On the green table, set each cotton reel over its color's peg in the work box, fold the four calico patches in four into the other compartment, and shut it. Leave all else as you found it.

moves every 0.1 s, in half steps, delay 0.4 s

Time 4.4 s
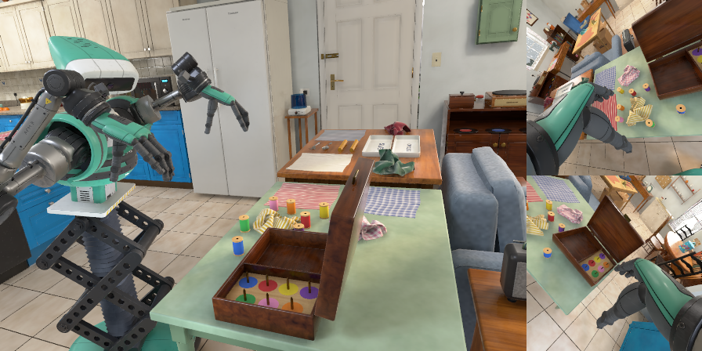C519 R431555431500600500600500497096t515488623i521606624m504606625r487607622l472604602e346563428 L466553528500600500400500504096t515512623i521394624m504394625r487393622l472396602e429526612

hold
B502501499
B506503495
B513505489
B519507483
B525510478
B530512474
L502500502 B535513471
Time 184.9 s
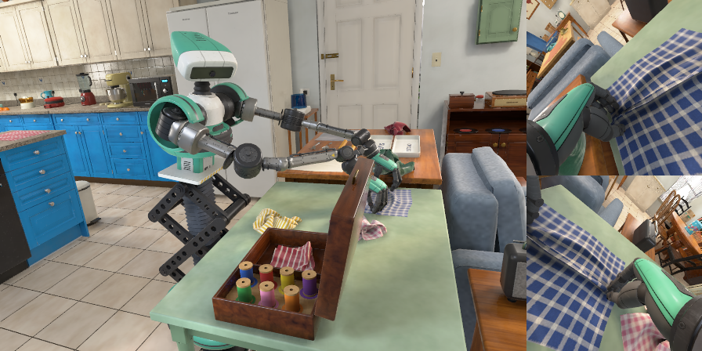C519 R586637544500600500590500457000t514537625i521549625m504550625r487547622l472549609e480584542 L610637589500600501410500545031t515479625i521433625m504433625r488433622l472433609e526575656

L500510502t500494500i500506500m500505500r500505500l500505500
Lt500493500i500506500m500505500r500505500l500505500
Lt500494500i500506500m500505500r500505500l500505500
Lt500493500i500506500m500505500r500505500l500505500
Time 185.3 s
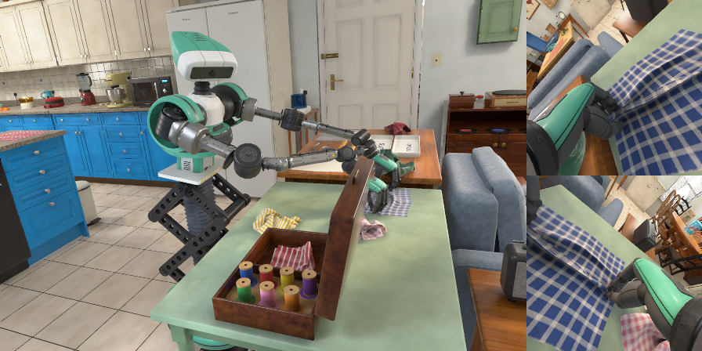C519 R586637544500600500590500457000t514537625i521549625m504550625r487547622l472549609e480584542 L610637589501600500410501545019t515472625i521439626m504439625r488439622l472439609e526575656

Lt500492499i500506499m500505500r500505500l500505500
L502510502t500492499i500507498m500505500r500505500l500505500
Lt501492499m500506500r500505500
Lt501494498i500502499m500501499
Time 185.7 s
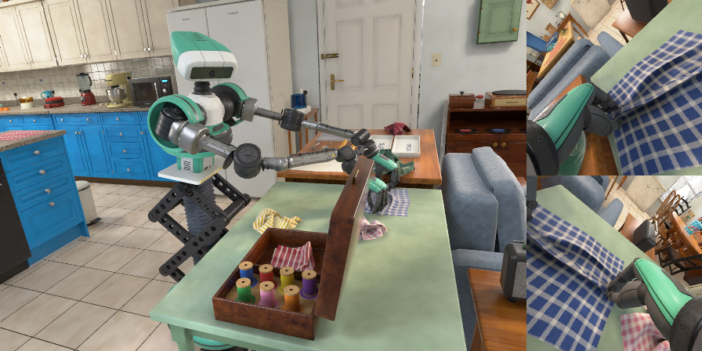C519 R586637544501600500590500457000t514537625i521549625m504550625r487547622l472549609e480584542 L610636589501600500411500545007t515467625i521445626m504446625r488445622l472445609e526575656

Lt501488496i499505498m500502498
Lt502484495i499508498m501504498
hold
hold
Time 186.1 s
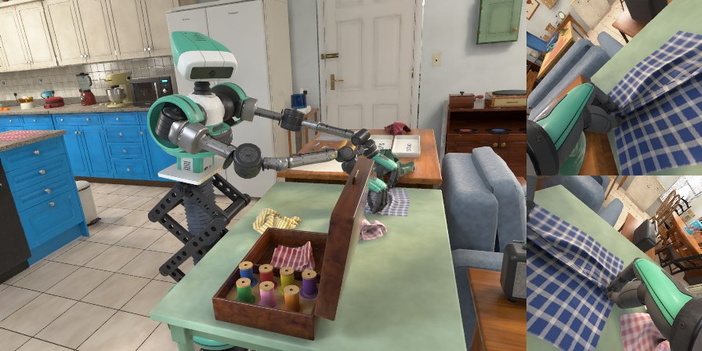C519 R586637544500600500590500457000t514537625i521549625m504550625r487547622l472549609e480584542 L610636589501600500411500545000t514464626i521449625m504451626r488452622l473451609e526575656

hold
R500500498 L500500502
R500490498 L498488500500500502500
R500474500 L498472498
R498460500500498500500 L496460499498502500500t501490497i499507498m500503499
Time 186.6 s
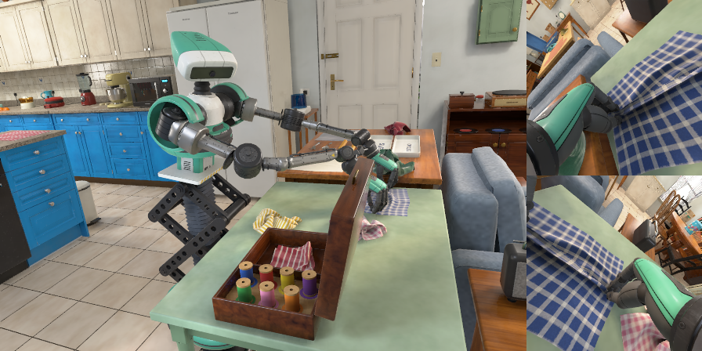C519 R586637544500600500590500457000t514537625i521549625m504550625r487547622l472549609e480584542 L610637589501600500411500545000t515462625i522449626m505451626r488453622l473451609e526575656

R496456501500496500500 L490456500t500493498i499505498m500502499
R494458499500496500500 L487458499
R494460499500496500500 L487460499500502500500t501492498
R492460500500494500500 L488460501i500505499
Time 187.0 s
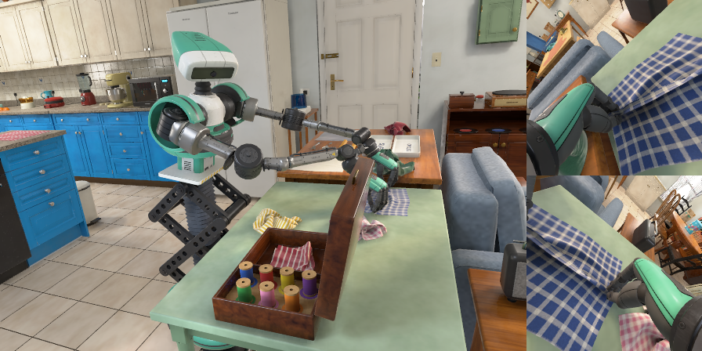C519 R586635544500600500590500457000t514537625i521549625m504550625r487547622l472549609e479584541 L610634589500600501411500545000t515462625i522449626m505451626r488453622l473451609e527574658

R492460500500494502500 L486460501500502502500
R490460500500494502500 L484460501500502502500
R491460498500494500500 L484460501
R491460498502494500500 L486460501500502500500
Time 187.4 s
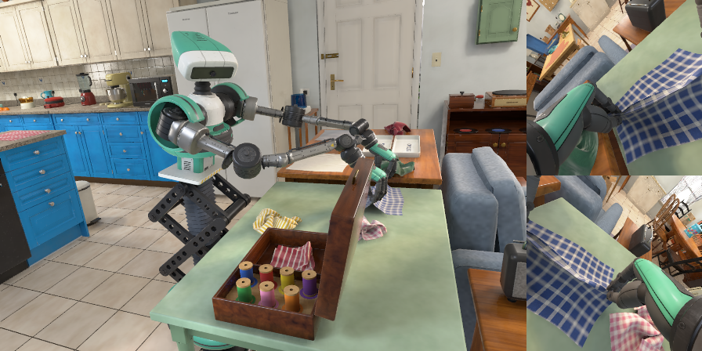C519 R585626544500600500592500460000t514537625i521549625m504550625r487547622l472549609e479583538 L608625588500600500411500546000t515463625i521450625m505451626r488453622l473451609e528571662

R492460500502494500500 L486460501
R490460500500494500500 L484460501500502500500e503482516
R489462498 L486464501e503480514
R491466498500496500500 L488468501500502500500
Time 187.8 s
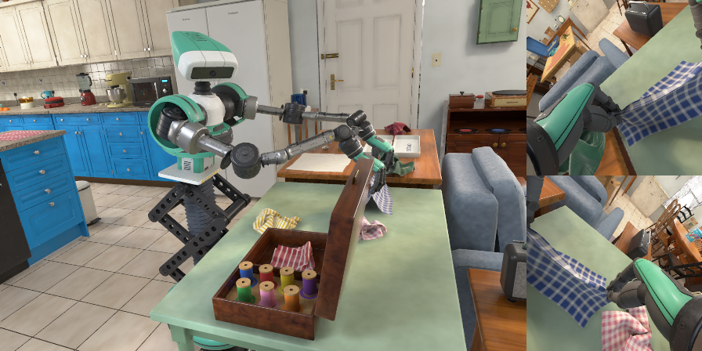C519 R583618544500600500593500464000t514537625i521549625m504550625r487547622l472549609e478582535 L605617589500600500412500547000t515462625i522449626m505450626r488453622l473451609e529569666

R494476499500496500500 L490476500500502502500
R496484499 L494480501
R498490500500498502500
L498496500
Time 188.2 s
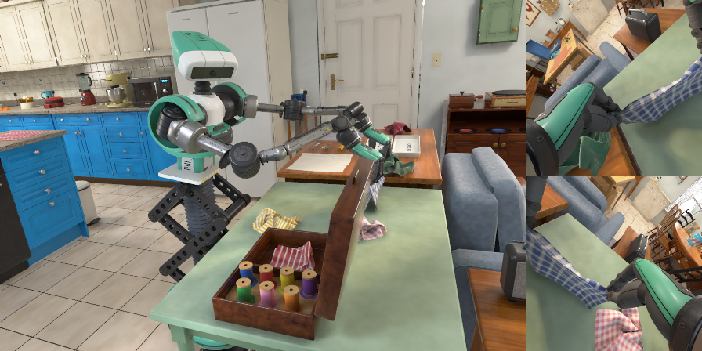C519 R581610544500600500595500467000t514537625i521549625m504550625r487547622l472549609e478580532 L602609589500600500412500548000t515462625i522449626m505450626r488453622l473451609e529566669

R500498500500500500500
hold
hold
hold
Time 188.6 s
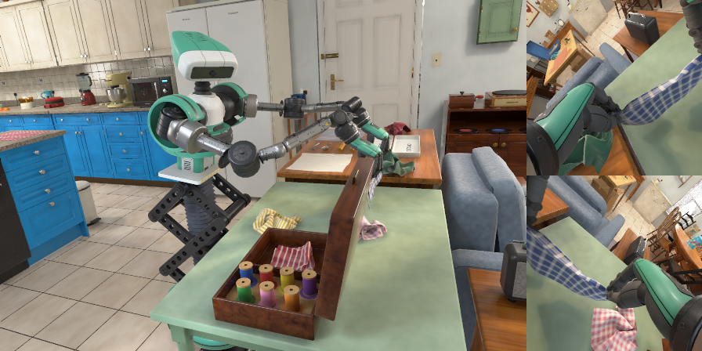C519 R580606544500600500595500470000t514537625i521549625m504550625r487547622l472549609e477579531 L600605589499600500413499549000t515462625i522449626m505450626r488453622l473451609e529564670

hold
hold
hold
L498498500
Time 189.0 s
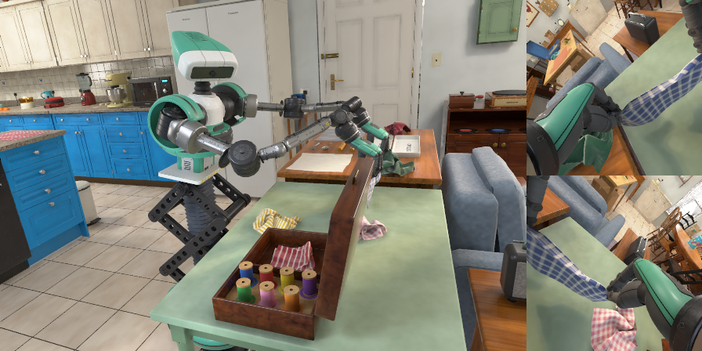C519 R581606544500600500595500470000t514537625i521549625m504550625r487547622l472549609e478579531 L600605589499600500413499549000t515462625i522449626m505450626r488453622l473451609e529564670

hold
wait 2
R491506504500500498500 L489506504500500498500
R479514508 L477514509
R466524513499500496500e473530477 L466522513497500497500
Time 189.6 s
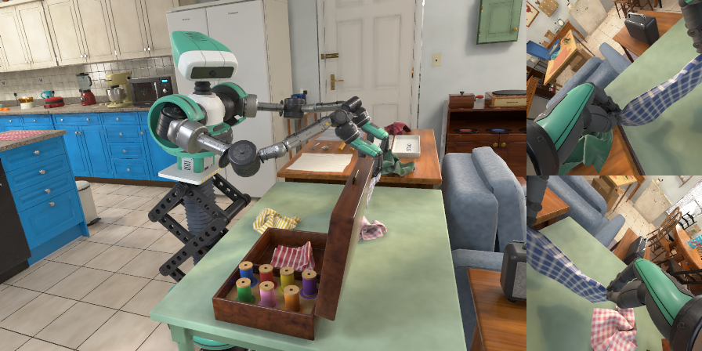C519 R581606543500600500595500470000t514537625i521549625m504550625r487547622l472549609e478579531 L600605589499600500413499549000t515462625i522449626m505450626r488453622l473451609e529564670

R459528517499500494500 L459526517497500495500
R455532518497500495500 L453530518499500494500
R455530520497500497500 L453530518499500496500
R457530517499500496500 L453530520497500497500
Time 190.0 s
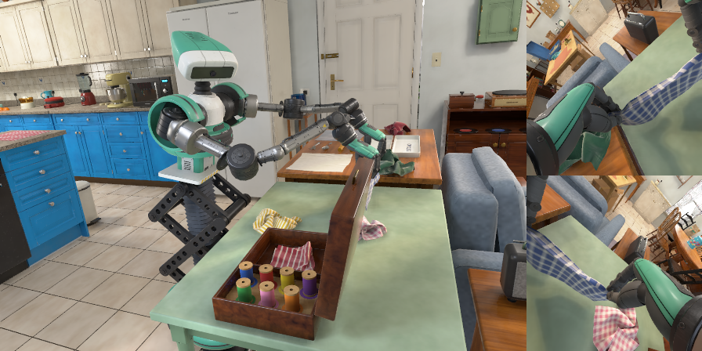C519 R578608545501600500595499470000t514537625i521549625m504550625r487547622l472549609e476581530 L597607590501600500413501549000t515462625i522449626m505450626r488453622l473451609e529565673

R457532517499500496500 L453532520497500497500
R455532518499500496500 L455530518499500496500
R455532518497500495500 L455530518499500494500
R457530517497500495500 L455530520e485506536
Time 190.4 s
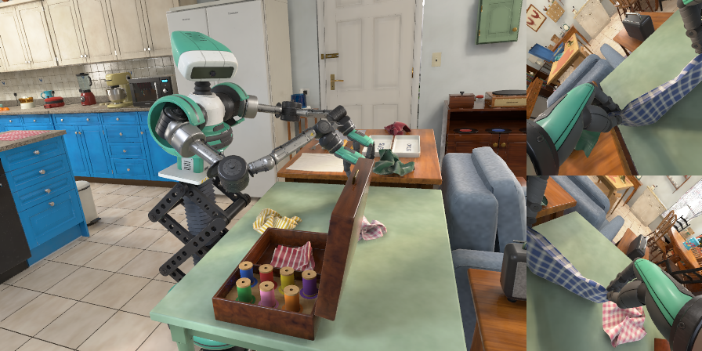C519 R569614549505600498595495470000t514537625i521549625m504550625r487547622l472549609e468589525 L588613594505600498413505549000t515462625i522449626m505450626r488453622l473451609e526569683

R455530520497500497500 L453530520499500496500e485504536
R455528518499500496500 L453526518499500496500
R453526518499500496500 L451526519499500496500
R453522518e465512487 L451522521499500496500
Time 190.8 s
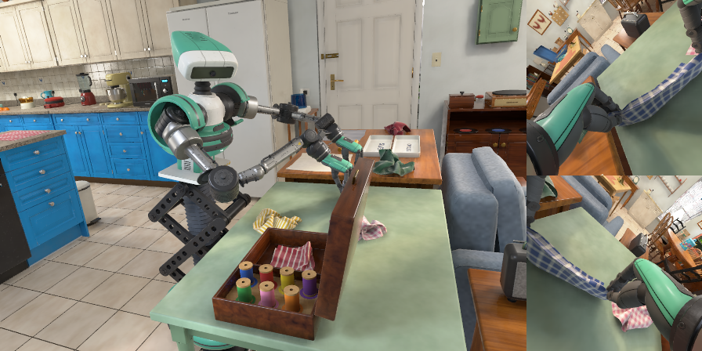C519 R559621552509600497595490470000t514537625i521549625m504550625r487547622l472549609e460596522 L578620598509600496413509548000t515462625i522449626m505450626r488453622l473451609e523572691

R451520521498500498500 L449522521
R451518521 L449518521498500498500
R449516519500500498500 L449516519
R449512521500500498500 L447514521500502498500
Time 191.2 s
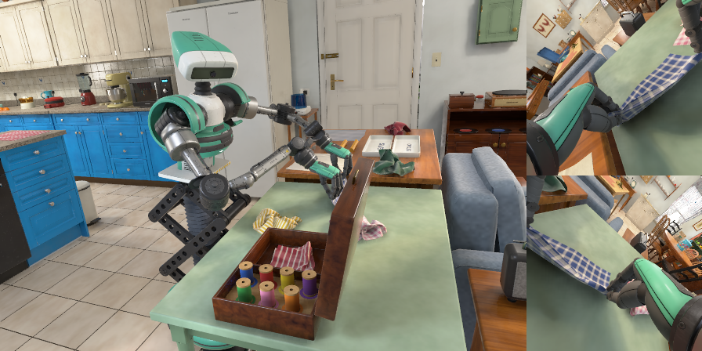C519 R550627556512599496594487470000t514537625i521549625m504550625r487547622l472549609e452601520 L568625602512599496413512548000t515462625i522449626m505450626r488453622l473451609e519574698

R449512519500500498500 L447512521
R449510521 L447510521500500498500
R447510521500500498500 L447510519
R447510521e472504492 L447512521
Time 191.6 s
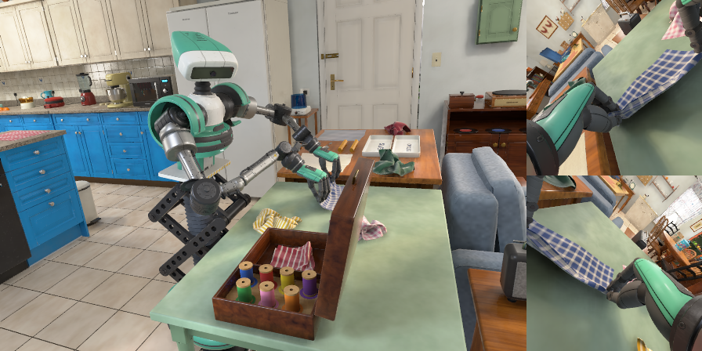C519 R539630560514599495594485470000t514537625i521549625m504550625r487547622l472549609e445604518 L558629606513599494413514548000t515462625i522449626m505450626r488453622l473451609e515575704

R449512519 L449510519500500498500
R455510518 L451510519e486494519
R459508517498500500500 L457508517
R466506513 L466506513
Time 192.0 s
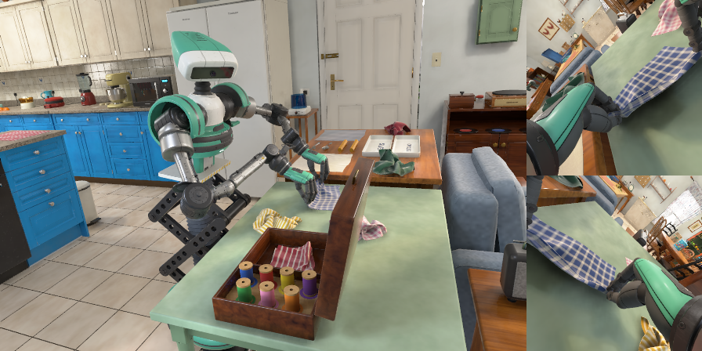C519 R528632564515599495594484470000t514537625i521549625m504550625r487547622l472549609e437606517 L546631610515599494414516548000t515462625i522449626m505450626r488453622l473451609e511576710

R475506509 L475506509
R489502504500500500500 L489502504
hold
R500500500 L500500500
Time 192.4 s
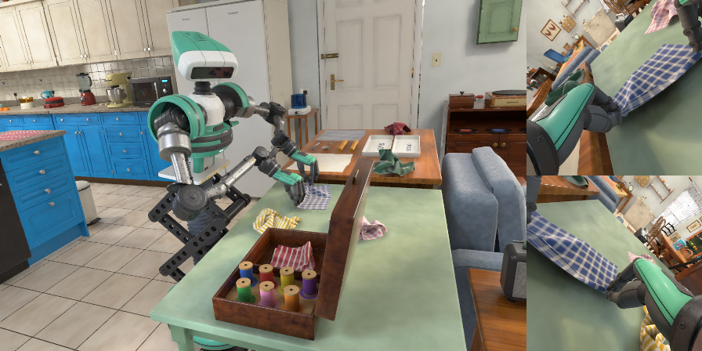C519 R519634568516599494594483470000t514537625i521549625m504550625r487547622l472549609e432607516 L537633614516599493414517548000t515462625i522449626m505450626r488453622l473451609e507575714

hold
hold
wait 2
Rt502513496i500494498m500499499r500502500l500502500 Lt500494498i499504499m500501499r500498500l499498500
Rt501503498i500504500m499506500r500508500l499508501 Lt500501499i499496500m499494499r499491501l500494500
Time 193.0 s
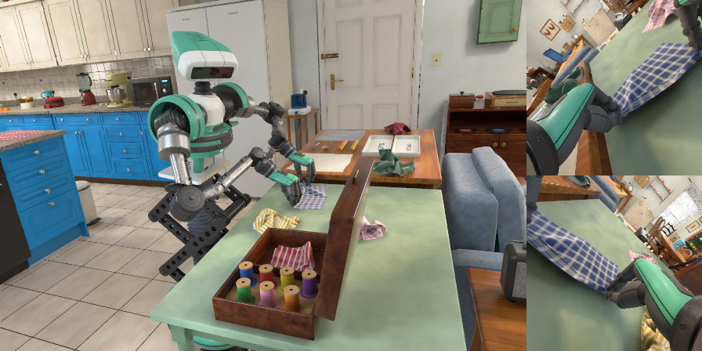C519 R516635569516599494594483470000t514537625i521549625m504550625r487547622l472549609e430607516 L534634615515599494414516548000t515462625i522449626m505450626r488453622l473451609e506575715

Rt501493499i500514500m499514500r499516500l499519501 Lt500509499i499488500m500488499r500484500l499485501
Rt501489500i500517500m500514500r500519501l500514500 Lt500512500i499485500m500487500r500482501l500483500
Rt500489500i500514499m500510500r501511500l501508499 Lt500510500m500489500r500489499l500490500
Rr501505500l501505499 Ll501493499
Rt500498500i500502500 Lm500497500
Ll500498500
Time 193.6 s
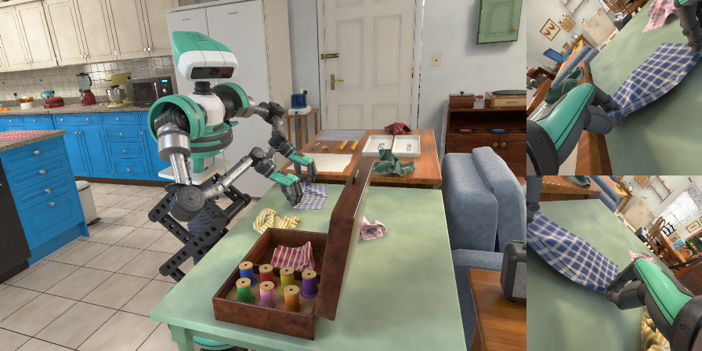C519 R517635569516599494594483470003t515537624i521553626m504557625r487555622l471558610e430607516 L534634615515599494414516548004t515464624i521445626m504445625r487444622l472444610e506575715

Li500500499
hold
hold
hold
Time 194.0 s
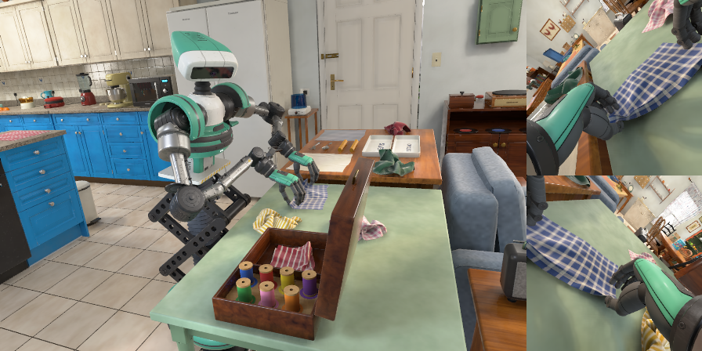C519 R517635569516599494594483470025t515527624i521567625m504567625r488567622l472568609e430607516 L534634615515599494414516548025t515473624i521433626m504434625r487433621l473431609e506575715

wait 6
R495500503503500505500 L491500504503500505500
R489500504507500513500 L481500508505500513500
R483498506509500523500 L473500510509500523500
R479496508510500529500 L468500513512500528500
R480490510512498530500 L466496513513500532500
R479484508512496528500 L466490513511502532500
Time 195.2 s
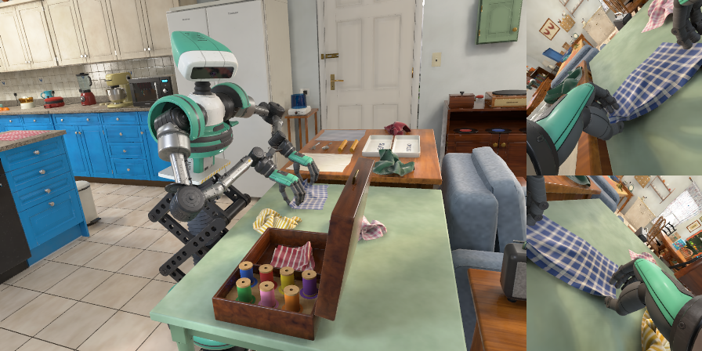C519 R516635569514599495594485470025t515526624i521567625m504567625r488567622l472569609e430607516 L534634615514599494414515548025t515474624i521433625m504434625r487433621l473431609e506575715

R483474506511494522500 L473478510510502529500
R488466502508494517500 L483466506509504525500
R492464502505494513500e526490497 L488462502506504519500
R494468501504494511500 L492464502506504517500
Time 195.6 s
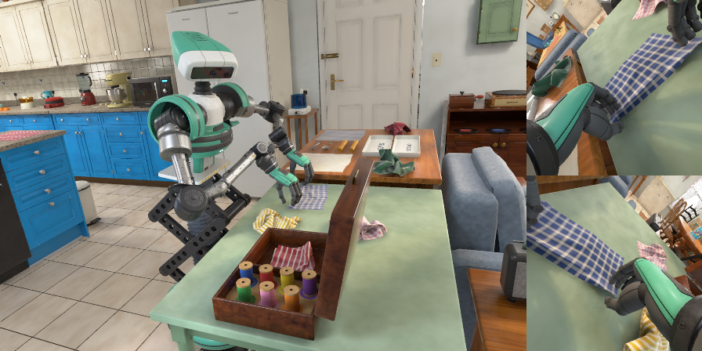C519 R511634571496600502595504470025t515526624i521567625m504567625r488567622l472569609e433608518 L527634618495600502413495548025t515474624i521433625m504434625r487433621l473431609e507573715

R496474501504496509500 L494472501505502513500
R496480501504496507500 L496480501504502509500
L498490500
L500496500
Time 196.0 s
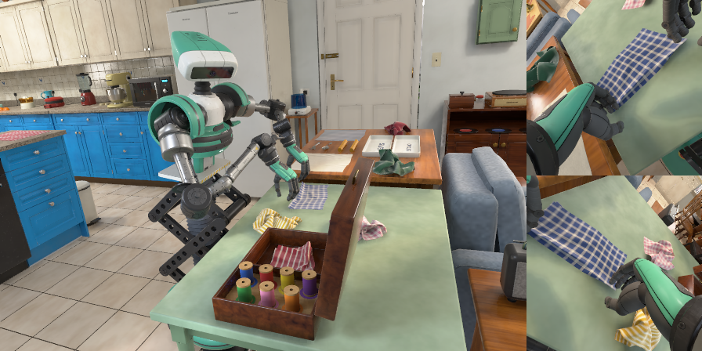C519 R508628572482598507595519475025t515526624i521567625m504567625r488567622l472569609e437607518 L522628620478597508416476550025t515474624i521433625m504434625r487433621l473431609e509570714

hold
hold
hold
R504494501502492498500t500498500i500502500m500503500r500503500l500503500 L506490501498502498500t500503500i500496500m500496500r500496500l500496500
